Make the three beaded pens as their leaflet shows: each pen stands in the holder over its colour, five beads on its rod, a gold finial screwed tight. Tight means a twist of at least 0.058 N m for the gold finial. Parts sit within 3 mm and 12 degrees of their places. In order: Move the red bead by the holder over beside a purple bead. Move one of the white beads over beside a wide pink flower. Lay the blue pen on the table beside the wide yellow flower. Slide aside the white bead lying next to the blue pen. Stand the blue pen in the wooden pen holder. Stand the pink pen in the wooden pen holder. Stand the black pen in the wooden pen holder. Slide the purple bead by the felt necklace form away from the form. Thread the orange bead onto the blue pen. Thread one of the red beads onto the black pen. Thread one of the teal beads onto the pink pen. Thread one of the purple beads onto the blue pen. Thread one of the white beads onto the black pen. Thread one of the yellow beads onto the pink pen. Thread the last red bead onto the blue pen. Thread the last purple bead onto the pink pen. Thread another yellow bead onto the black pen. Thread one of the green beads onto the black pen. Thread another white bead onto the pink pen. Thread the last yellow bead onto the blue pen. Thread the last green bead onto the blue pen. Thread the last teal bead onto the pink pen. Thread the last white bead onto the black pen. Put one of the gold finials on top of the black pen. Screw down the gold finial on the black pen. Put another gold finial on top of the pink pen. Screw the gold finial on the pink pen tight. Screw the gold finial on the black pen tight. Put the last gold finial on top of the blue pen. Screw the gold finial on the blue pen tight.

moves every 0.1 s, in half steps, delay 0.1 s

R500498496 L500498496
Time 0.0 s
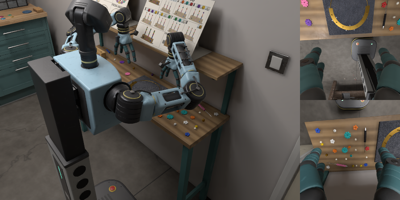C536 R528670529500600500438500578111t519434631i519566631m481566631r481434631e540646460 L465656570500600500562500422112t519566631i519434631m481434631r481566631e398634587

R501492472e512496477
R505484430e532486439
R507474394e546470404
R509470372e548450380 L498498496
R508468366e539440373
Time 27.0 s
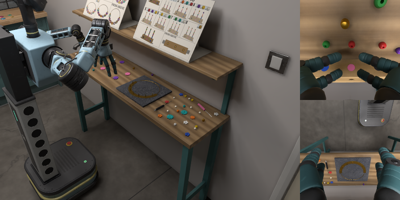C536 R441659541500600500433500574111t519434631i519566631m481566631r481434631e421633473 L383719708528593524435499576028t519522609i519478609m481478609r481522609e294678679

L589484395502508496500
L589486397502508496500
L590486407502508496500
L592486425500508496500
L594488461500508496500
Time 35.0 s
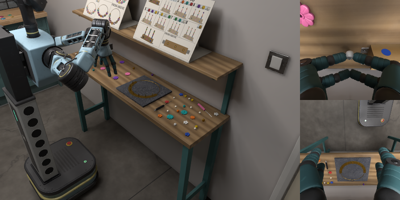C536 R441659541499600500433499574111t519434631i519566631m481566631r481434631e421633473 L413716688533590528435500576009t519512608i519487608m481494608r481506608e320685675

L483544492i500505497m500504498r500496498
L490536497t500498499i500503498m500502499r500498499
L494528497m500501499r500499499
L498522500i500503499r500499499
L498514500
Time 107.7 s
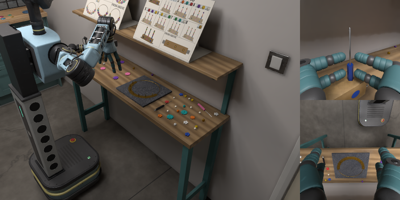C536 R446659550500600500433500574111t519434631i519566631m481566631r481434631e426633482 L405704709598499521521500402018t519517609i519483609m481482609r481518609e281686674

L444486476508498505500t500511503i500489503m500490503r500510503
L455488465519496514500i500490503m500491503
L483492454535496530500
L510496443550496545500
L531498433561498556500e530588425
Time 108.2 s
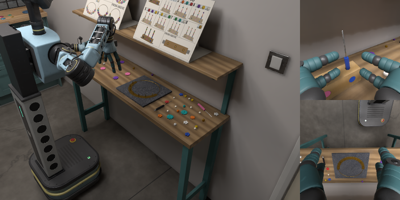C536 R446659550500600500433500574111t519434631i519566631m481566631r481434631e426633482 L399703701597509523522519404039t519528612i519473612m481472612r481527612e274688665

L542500428564502565500e557590437
L546500424563508571500e575570472
L546500428557512570500e583544511
L539500438546512563500e581522536
L533500449537514554500e575506550
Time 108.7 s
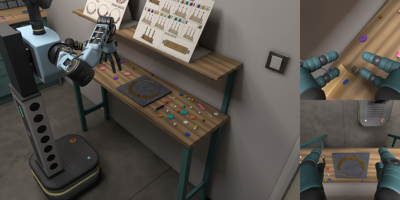C536 R446659550500600500433500574111t519434631i519566631m481566631r481434631e426633482 L408704687586541530497563422040t519528612i519472612m481472612r481528612e288702660

L533498449529516547500e570456602
L531502449529520551500e582434619
L534506445530524561500e610442602
L536508439529530569500
L543504430527538573500
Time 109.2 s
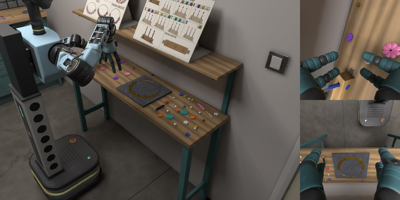C536 R446659550500600500433500574111t519434631i519566631m481566631r481434631e426633482 L416706676570565531461570440040t519528612i519472612m481472612r481528612e307694678

L544502424521546574500
L544500422515550572500e657444518
L532498439508540555500e619440516
L518496466505524533500
hold
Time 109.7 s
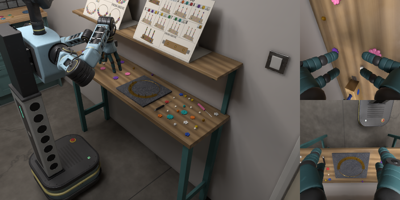C536 R446660550500600500433500574111t519434631i519566631m481566631r481434631e426633482 L423707662545586523422551464040t519528612i519472612m481472612r481528612e332687681

hold
hold
hold
hold
B500497500
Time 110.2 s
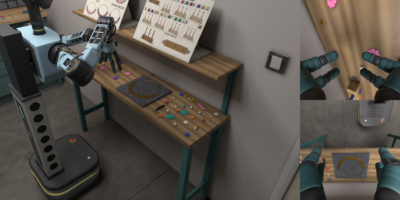C536 R446659550500600500433500574111t519434631i519566631m481566631r481434631e426633482 L423706662542588522419548466040t519528612i519472612m481472612r481528612e336684682

B500492500
B501486500
B501481500
B501477500
B502472500
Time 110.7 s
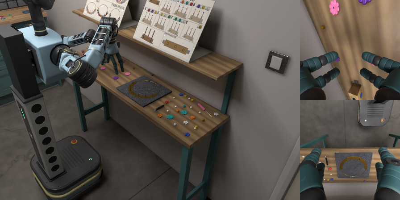C536 R451659545500600500433500574111t519434631i519566631m481566631r481434631e430633478 L428706657543588522419548466040t519528612i519472612m481472612r481528612e340685678

B502467500
B502463501
B502459501
B502455500
B502451500
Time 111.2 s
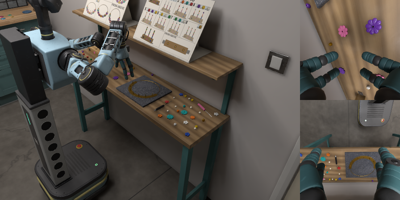C536 R464659532500600500433500574111t519434631i519566631m481566631r481434631e443633465 L442706644543588522419548466040t519528612i519472612m481472612r481528612e352685665

B503447500
B503444501
B503441501
B503438500
B503436500
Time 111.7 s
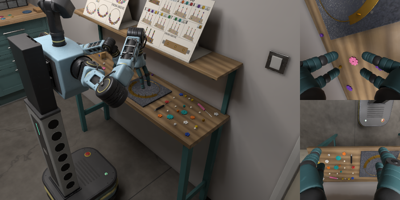C536 R486659511500600500433500574111t519434631i519566631m481566631r481434631e463633445 L463706623543588522419548466040t519528612i519472612m481472612r481528612e372685645

B504435500
B504434501
B504432501
B503431500
B503431500
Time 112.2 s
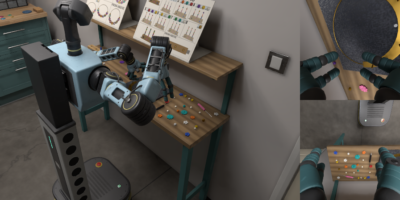C536 R514659484500600500433500574111t519434631i519566631m481566631r481434631e494633415 L491706595542588522419548466040t519528612i519472612m481472612r481528612e403685615

B504431500
B504432501
B504433501
B503434501
B503435500
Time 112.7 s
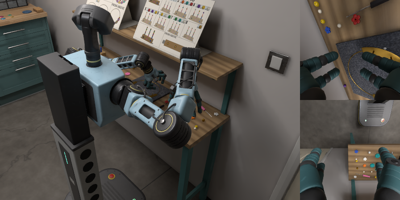C536 R540660458499600500433500574111t519434631i519566631m481566631r481434631e520633390 L517706570542588523419548465040t519528612i519472612m481472612r481528612e429685589

B503437500
B503439500
B503442500
B503445501
B503449501
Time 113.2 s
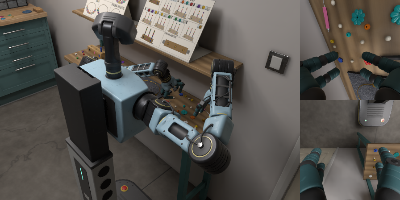C536 R563660435499600500433499574111t519434631i519566631m481566631r481434631e543633368 L539706547542588523419548465040t519528612i519472612m481472612r481528612e451685566

B503453500
B502456500
B502460500
B502464500
B502469500
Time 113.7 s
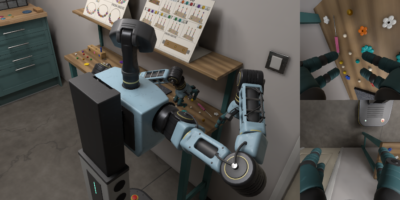C536 R578660421499600500432499574111t519434631i519566631m481566631r481434631e557633354 L554706532542588523419548465040t519528612i519472612m481472612r481528612e465685553

B501474501
B501479500
B501483500
B501488500
B500494500
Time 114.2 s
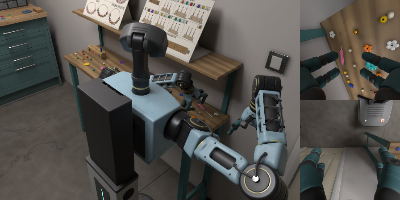C536 R587660412499600500432500574111t519434631i519566631m481566631r481434631e567633345 L563706524542588523419548465040t519528612i519472612m481472612r481528612e474685544

hold
hold
hold
hold
hold
